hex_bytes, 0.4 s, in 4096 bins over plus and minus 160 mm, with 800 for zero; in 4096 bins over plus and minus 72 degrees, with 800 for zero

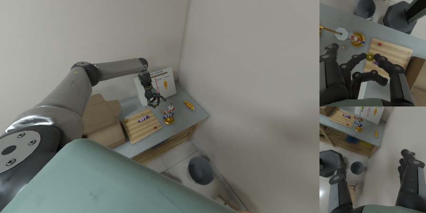R 568 337 75, -34 65 68, 66 -35 66, 126, tips 0 -75 145, 23 74 147, 0 74 147, -23 74 147. L -35 624 503, 27 93 -24, -73 4 -68, 17, tips 0 12 146, 23 -84 142, 0 -23 148, -23 22 97. Base. Head 23 52. Camera 886, 0 78 62, 100 0 0

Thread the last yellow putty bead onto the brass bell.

7FB8027FF80080080000080080080080080080080080080080080080092937B6A88FA88959DFAB800800800800800800800800800800800800800800800800800
